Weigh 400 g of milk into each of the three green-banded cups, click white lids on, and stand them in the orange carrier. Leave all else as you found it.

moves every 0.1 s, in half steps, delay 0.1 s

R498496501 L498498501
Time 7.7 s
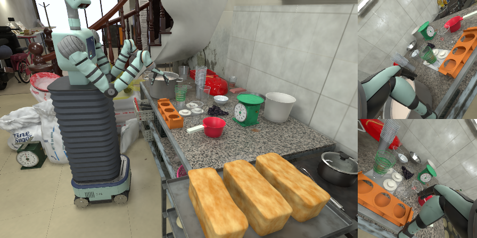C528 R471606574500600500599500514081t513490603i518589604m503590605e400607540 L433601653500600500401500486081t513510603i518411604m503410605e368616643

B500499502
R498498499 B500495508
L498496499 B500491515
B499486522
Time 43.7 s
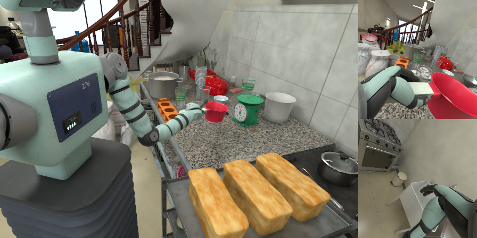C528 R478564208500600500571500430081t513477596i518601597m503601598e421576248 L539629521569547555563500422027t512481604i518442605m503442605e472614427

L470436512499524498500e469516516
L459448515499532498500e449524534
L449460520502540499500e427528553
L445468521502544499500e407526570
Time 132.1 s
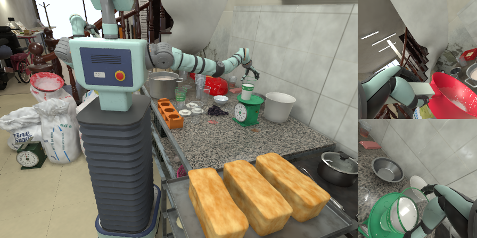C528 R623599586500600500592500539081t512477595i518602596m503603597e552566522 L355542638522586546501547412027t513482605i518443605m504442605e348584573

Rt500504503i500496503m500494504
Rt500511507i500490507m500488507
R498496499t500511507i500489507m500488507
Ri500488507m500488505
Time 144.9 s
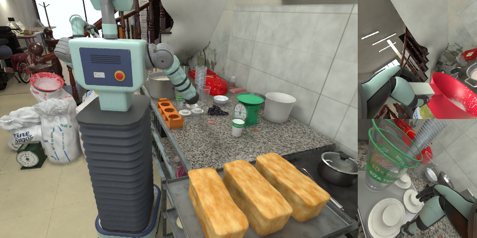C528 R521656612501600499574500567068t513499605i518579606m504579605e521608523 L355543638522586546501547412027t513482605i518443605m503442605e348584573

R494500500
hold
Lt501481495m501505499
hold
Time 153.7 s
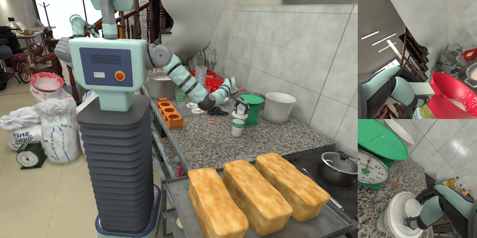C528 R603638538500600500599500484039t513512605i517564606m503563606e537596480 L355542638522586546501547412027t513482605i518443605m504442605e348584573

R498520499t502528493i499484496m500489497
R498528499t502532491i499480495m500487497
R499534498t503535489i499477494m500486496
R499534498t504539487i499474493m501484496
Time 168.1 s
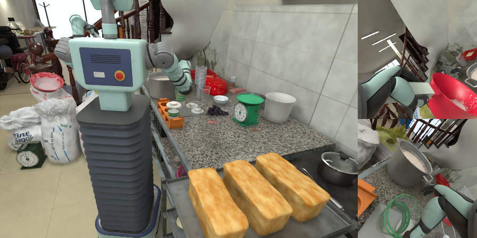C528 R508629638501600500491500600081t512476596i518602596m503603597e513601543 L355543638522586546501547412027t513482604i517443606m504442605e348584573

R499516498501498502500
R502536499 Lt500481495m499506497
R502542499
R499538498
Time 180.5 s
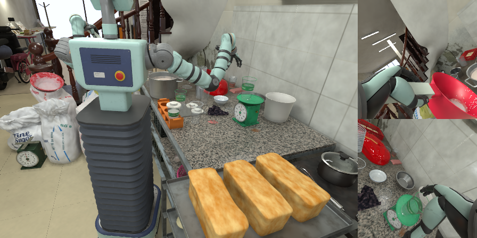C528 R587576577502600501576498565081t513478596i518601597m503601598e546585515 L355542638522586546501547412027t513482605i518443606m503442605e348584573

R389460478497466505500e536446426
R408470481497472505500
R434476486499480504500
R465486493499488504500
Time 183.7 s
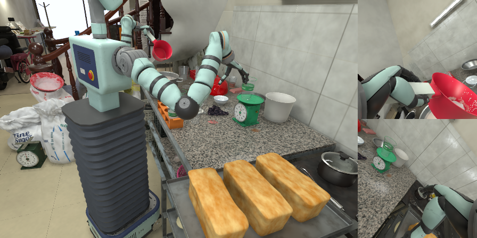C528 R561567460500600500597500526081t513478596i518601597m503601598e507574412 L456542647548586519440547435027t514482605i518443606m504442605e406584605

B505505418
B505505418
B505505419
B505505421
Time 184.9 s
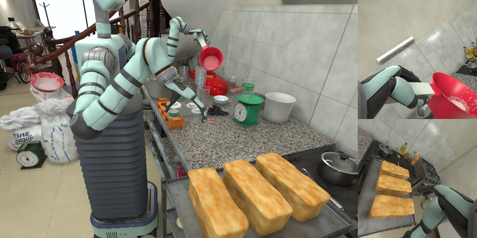C528 R505567381500600500591500459081t513478596i518601597m503601598e432575378 L542542592548586484413547488027t513482605i518443606m504442605e476584591

B502502462
B501502469
B501502476
B501501484
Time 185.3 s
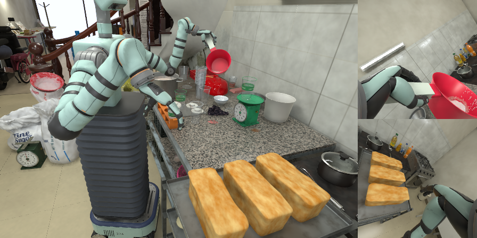C528 R490567372500600500585500448081t513478596i518601597m503601598e417574378 L552543577546586479412547498027t512482605i518443606m504442605e487584584

B501501491
hold
hold
hold
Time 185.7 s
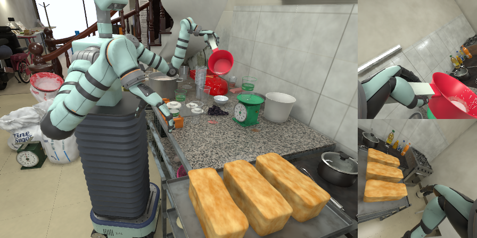C528 R485567370500600500584500445081t513478596i518601597m503601598e413574378 L555542573546586477412547501027t512482605i518443606m504442605e490584582

Lt503481495m500506498
hold
hold
hold
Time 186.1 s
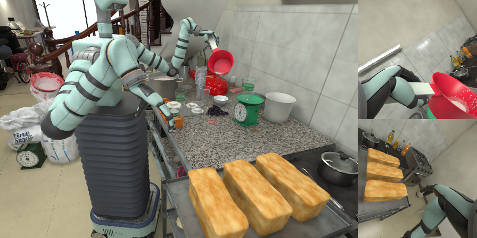C528 R485567370500600500584500445081t513478596i518601597m503601598e413574378 L555542573546586477412547501027t513482605i518443606m504442605e490584582

hold
hold
hold
hold
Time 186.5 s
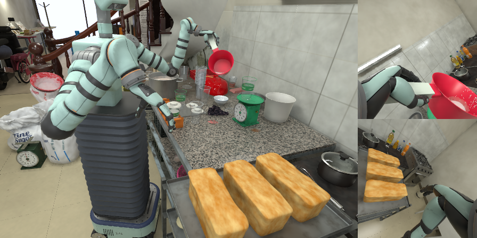C528 R485567370500600500584500445081t513478596i518601597m503601598e413574378 L555542573546586477412547501027t513482605i518443606m504442605e490584582

hold
hold
hold
hold
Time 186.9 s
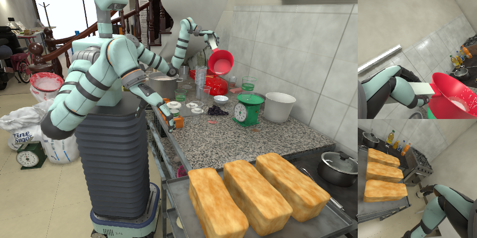C528 R485567370500600500584500445081t513478596i518601597m503601598e413574378 L555542573546586477412547501027t513482605i518443606m504442605e490584582

R507484511 L497480503
R523472523502498499500 L495464505
R550482547506494498500 L494454516498498501500
R576498569509490495500e562482498 L492450531498494501500
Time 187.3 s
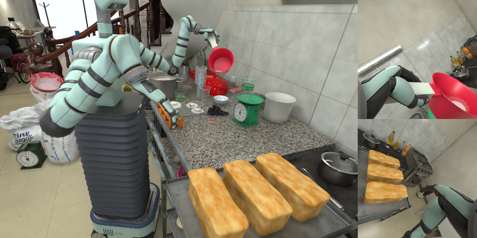C528 R488564372500600501584500446081t513478596i518601597m503601598e415570376 L554539573546586477412547501027t513482605i518443606m504442605e492581582

R588504580509490495500e578492506 L487460559497486503500
R592504583511490495500e586496512 L480474588493480506500
R591504585511488495500e592502521 L473484609493478506500
R589506586511488495500e595512531 L469494618493476506500
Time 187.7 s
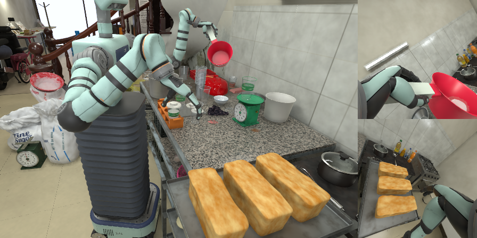C528 R507565388501600508588503452081t513478596i518601597m503601598e430566377 L552531585545587479411544491027t513482605i518443606m504442605e494573588

R585508587511490493500e594520541 L468496620491474506500
R581510586511490493500e587526547 L468496620491474506500e471486570
R575516588511488495500e578528554 L468498620494474508500e466486573
R567522590511488495500e569532558 L467498616494474508500e472484557
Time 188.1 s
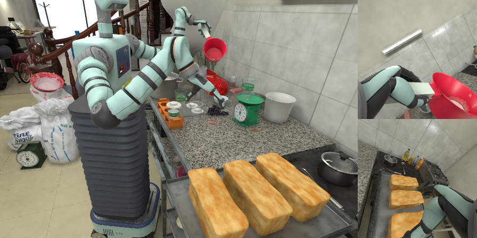C528 R526568407502599516591504459081t513478596i518601597m503601598e450569385 L546530612544588482412538472027t513482605i518443606m504442605e489570602

R558528592511490493500e559536559 L463498611493474506500e477482545
R552532594511490493500e551536561 L458500608493474506500e475484540
R544536596511490495500e543536561 L453504604494474508500e475486538
R536542596509492495500e535538561 L448504601494474508500e472486536
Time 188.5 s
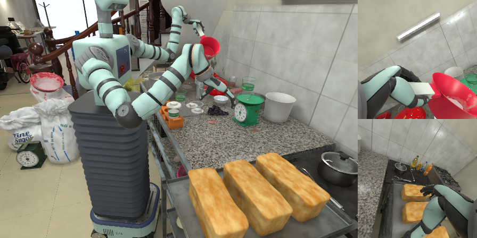C528 R540575427503597523594505467081t513478596i518601597m503601598e463575397 L538531637542589485417531453027t513482605i518443606m504442605e483567613

R526548599509492495500e526542559 L443508596494474508500e470490535
R521550602511490495500e518540559 L438510593494474508500e468492535
R515556602509490495500e512542559 L432512588494474508500e467494532
R506560602509490495500 L427514584494474508500
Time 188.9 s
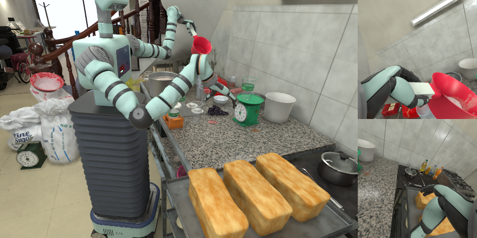C528 R547585450503595530596505474081t513478596i518601597m503601598e469583410 L526534660540591487426523436027t513482605i518443606m504442605e476564621

R504562602510492497500 L424516580494474508500
R503564603510492497500 L419518575496474507500
R503564603509490495500 L412520573496474507500
R503562603511490495500 L407522570494474508500
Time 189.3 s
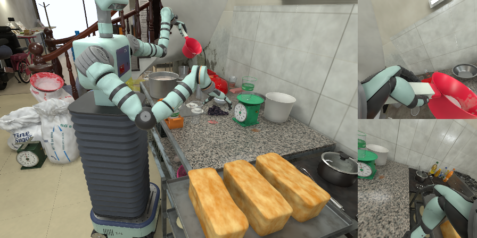C528 R549600473502593536598505481081t513478596i518601597m503601598e470592423 L510538679537592490439516422027t513482605i518443606m504442605e468563628

R502562601511492495500 L403524565494474508500
R503566596509492495500 L403526563494474508500
R501574581508494498500 L401526564494474510500
R499578558506496498500e500504523 L403528563494476510500t501481495
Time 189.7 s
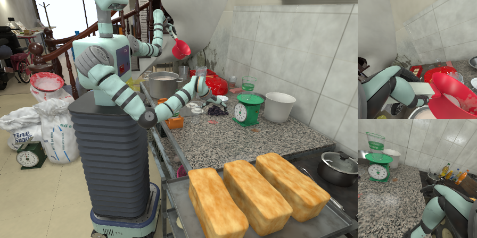C528 R550614496502590543599504488081t513478596i518601597m503601598e470597436 L489544694534594491455508411027t513482605i518443606m504442605e458562634

R499570529e501500504 L406528560494476510500
R500554506 L415532556495476512500
R498528499 L441542543499480519500
R498506499 L471554531503484526500
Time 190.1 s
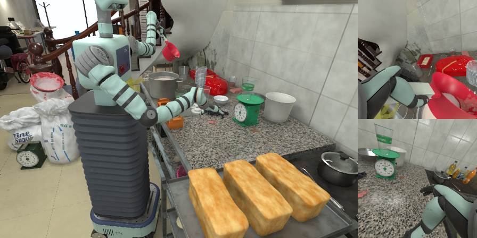C528 R550630505501589545599503490081t513478596i518601597m503601598e469598439 L469552709529595491471500404027t513482605i518443606m504442605e446561639

L504568515506488531500
L529578501507494535500
L542572493507498535500
L541562489508500531500
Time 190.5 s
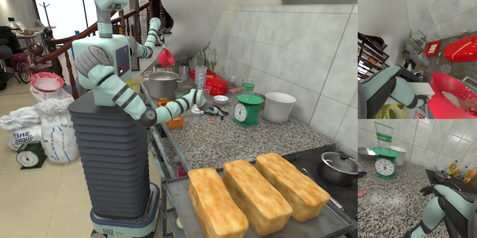C528 R550631505502589545599503490081t513478596i518601597m503601598e469599439 L468567713507600496480497402027t513482605i518443606m504442605e442568638

L530544488506500521500
L518528491504500514500
L507512494
L499500496501500502500
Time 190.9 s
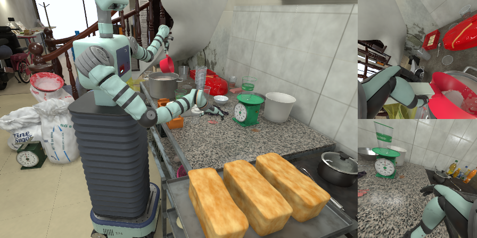C528 R550631505502589545599503490081t513478596i518601597m503601598e469599439 L475578712488599500481498402027t513482605i518443606m504442605e443574636

L498496499
hold
hold
hold
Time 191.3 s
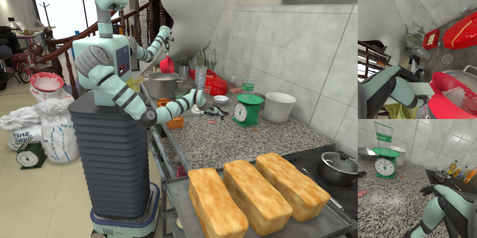C528 R550631505502589545599503490081t513478596i518601597m503601598e469599439 L475579712487599500481498402027t513482605i518443606m504442605e443574636

R498496494 L499494496
R498498492
L499494496
hold
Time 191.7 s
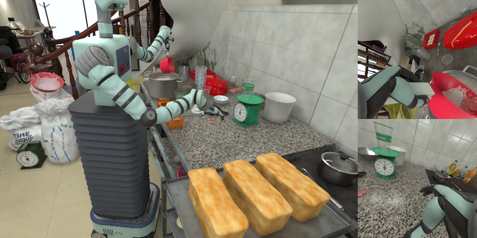C528 R550631504502589545599503490081t513478596i518601597m503601598e469599439 L475579712487599500481498402027t513482605i518443606m504442605e444574636

R498496499
hold
hold
hold
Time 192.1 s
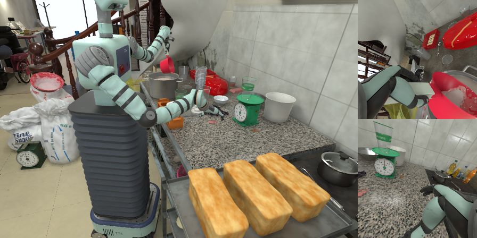C528 R550631504502589545599503490081t513478596i518601597m503601598e469599439 L475579712487599500481498402027t513482605i518443606m504442605e444574636

hold
hold
hold
hold
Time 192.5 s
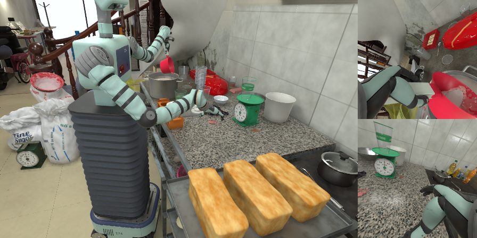C528 R550631504502589545599503490081t513478596i518601597m503601598e469599439 L475579712487599500481498402027t513482605i518443606m504442605e444574636

L497526497
L495558495501496498500
L495576495
L497584495501496498500
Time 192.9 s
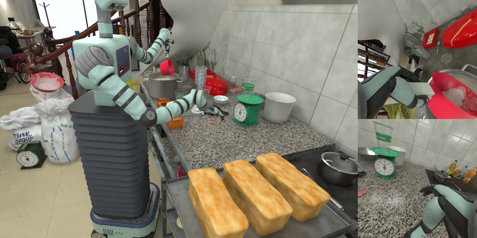C528 R550631504502589545599503490081t513478596i518601597m503601598e469599439 L475586711488599501482498402027t513482605i518443606m504442605e442578634

L497586495
L497580497
L497552497
L495520497
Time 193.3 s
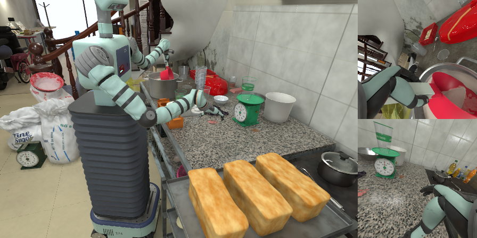C528 R550631504502589545599503490081t513478596i518601597m503601598e469599439 L475605711488599501484499401027t513482605i518443606m504442605e438587630

L491498498499500496500
L485482500498500492500
L485466500498500492500
L489458499
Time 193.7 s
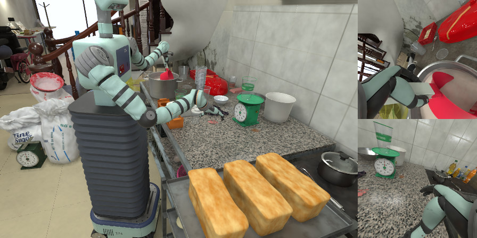C528 R550631504502589545599503490081t513478596i518601597m503601598e469599439 L474607711491600500484499401027t513482605i518443606m504442605e436588630

L492460500499500496500
L487468499498500494500
L471476501498500484500e481498505
L455482508495500474500
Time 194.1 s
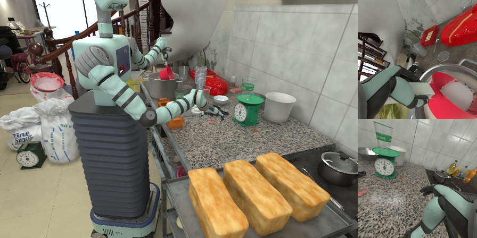C528 R550631504502589545599503490081t513478596i518601597m503601598e469599439 L472600712495600499483498401027t513482605i518443606m504442605e436586631

L447482510493500467500
L446478508493500465500
L450474507494498469500t503481495
L460472504495498474500
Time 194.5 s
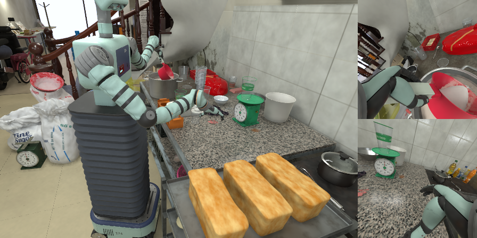C528 R550631504502589545599503490081t513478596i518601597m503601598e469599439 L462596714519598494483498402027t513482605i518443606m504442605e430587631

L471474501495500481500
L480480501496500485500
L486486502497500490500
L490492501498500494500
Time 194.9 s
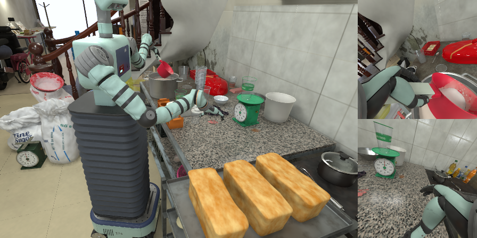C528 R550631504502589545599503490081t513478596i518601597m503601598e469599439 L456592715534593491483497402027t513482605i518443606m504442605e428586632

hold
hold
hold
L497478495501500498500
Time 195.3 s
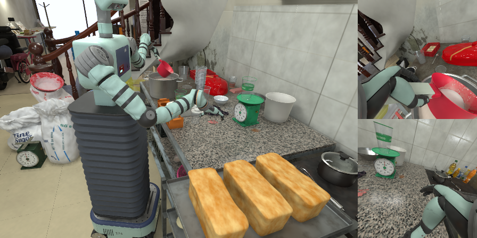C528 R550631504502589545599503490081t513478596i518601597m503601598e469599439 L455591715537593490483496402027t514482605i517443606m504442605e427585633

L497460495501500496500
L500446492498500494500
L504436484500502494500
L518432473502504493500
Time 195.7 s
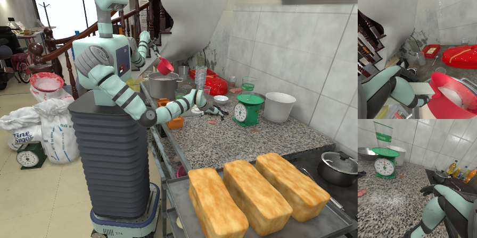C528 R550631504502589545599503490081t513478596i518601597m503601598e469599439 L456585715539592490483497402027t514482605i517443606m504442605e428583634

L535434462502506493500
L553442449505508495500t500481495
L564452437505510497500
L569458434505512497500
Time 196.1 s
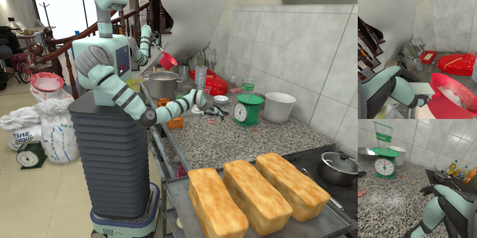C528 R550631504502589545599503490081t513478596i518601597m503601598e469599439 L464572707542590492478501402027t514482605i517443605m504442605e434581634

L569460434507512496500
L569460434507512496500
L571458433505512495500
L571458433505512495500
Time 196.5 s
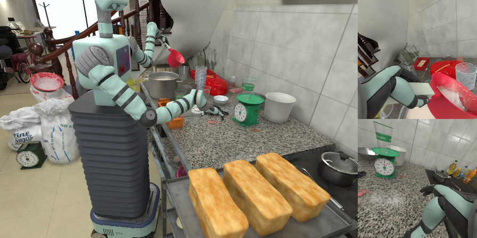C528 R550631504502589545599503490081t513478596i518601597m503601598e469599439 L480563693543590494471507405027t512482605i517443605m503442605e443584631

L571460431505512497500
L571462431505512497500
L571464433505512497500
L574468435507514494500
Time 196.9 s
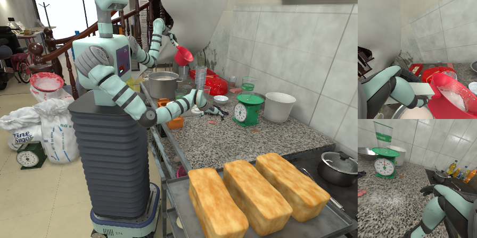C528 R550631504502589545599503490081t513478596i518601597m503601598e469599439 L496555679544590494463512408027t512482605i517443605m503442605e452583628

L574472437507512494500
L576474436505512497500
L576476436505512497500
L576480436507512494500
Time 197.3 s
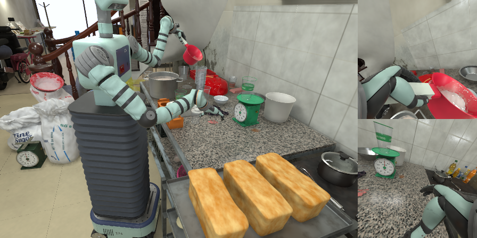C528 R550631504502589545599503490081t513478596i518601597m503601598e469599439 L513550665545589495456518412027t512482605i517443605m503442605e459581626

L579484438507512494500
L579486438507512494500
L579490440507512494500
L582494441507512496500t503481495
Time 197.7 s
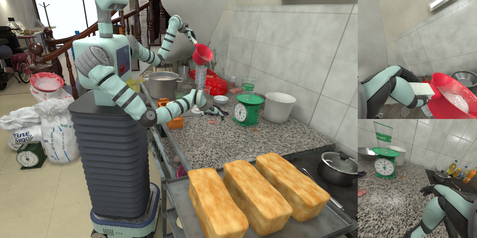C528 R550631504502589545599503490081t513478596i518601597m503601598e469599439 L531547652547588496449523417027t512482605i517443605m503442605e466579623

L584496441507512496500
L584498441507512494500
L584502442509512494500
L585506444509512494500
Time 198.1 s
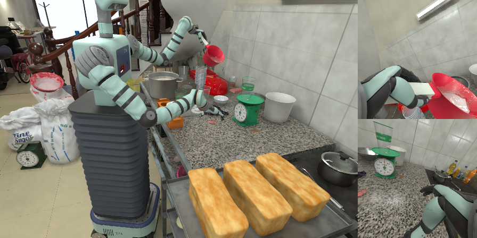C528 R550631504502589545599503490081t513478596i518601597m503601598e469599439 L550547640548588497442529423027t513482605i517443605m504442605e473576618

L585508444507512494500
L585508444507514496500
L585508444509512495500
L586508444509512494500
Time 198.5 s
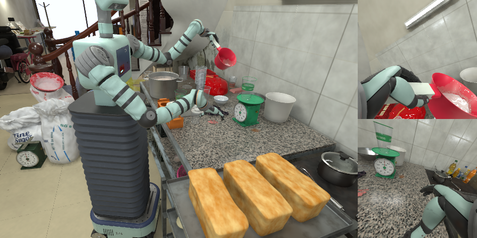C528 R550631504502589545599503490081t513478596i518601597m503601598e469599439 L570549628549587498436534431027t513482605i517443605m504442605e481572612

L586510444507512494500
L583508447507512494500
L577508448507512494500
L558512460507508494500
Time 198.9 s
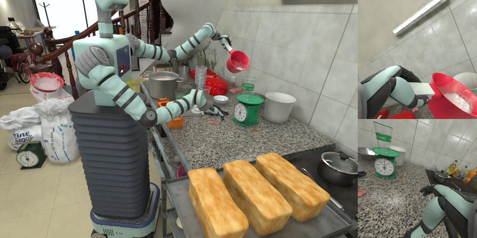C528 R550631504502589545599503490081t513478596i518601597m503601598e469599439 L590552617551586498431539439027t513482605i517443605m504442605e490565604

L537514469507506496500
L520502468515504500500
L511486462526502503500
L506482459528500505500
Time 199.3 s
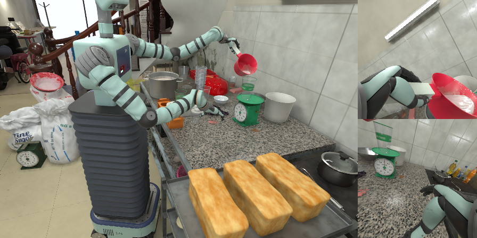C528 R551631504502589545599503490081t513478596i518601597m503601598e469599439 L600555609551586502429544445027t513482605i517443605m504442605e494561598

L504482460526500503500
L504482462526500503500
L503482464524500504500
L503482466522500505500
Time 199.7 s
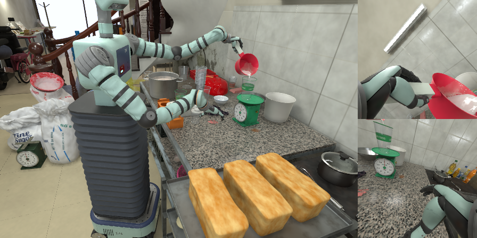C528 R550631504502589545599503490081t513478596i518601597m503601598e469599439 L602552602548586520427551455027t513482605i517443605m504442605e497558592

L503484466522500505500
L503484464521500503500
L502486462522500505500
L502488462522500505500
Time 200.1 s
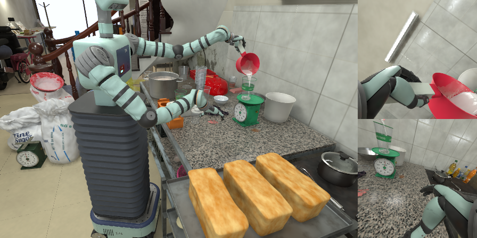C528 R550631504502589545599503490081t513478596i518601597m503601598e469599439 L604549595544583535425555464027t513482605i518443605m504442605e500555587

L503490466519500503500
L501492479513500503500
hold
hold
